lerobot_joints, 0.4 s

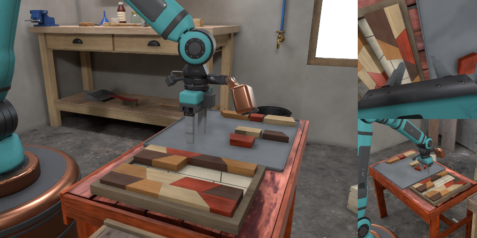R joints -11 15 117 0 48 15, 689 123 640, 0 0 -100, 6 100 0, 67. Camera 939 -603 926, -36 88 -30, 93 38 -1
{"j1.pos": -11.2, "j2.pos": 15.4, "j3.pos": 116.8, "j4.pos": -0.3, "j5.pos": 47.8, "j6.pos": 14.8, "grip.pos": 61}

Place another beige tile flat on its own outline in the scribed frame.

{"j1.pos": -20.1, "j2.pos": 22.1, "j3.pos": 105.5, "j4.pos": 0.0, "j5.pos": 52.3, "j6.pos": 23.5, "grip.pos": 61}
